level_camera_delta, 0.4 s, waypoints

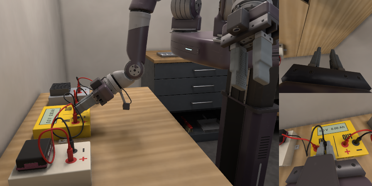R -202 287 735, -82 55 -16, -21 -2 98, 11. L 183 98 385, -19 77 -61, 50 -46 -73, 31. Base. Camera 1215, 0 30 95, 100 0 0

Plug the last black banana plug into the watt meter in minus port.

R500511500499500500490 L500499500 B500500500
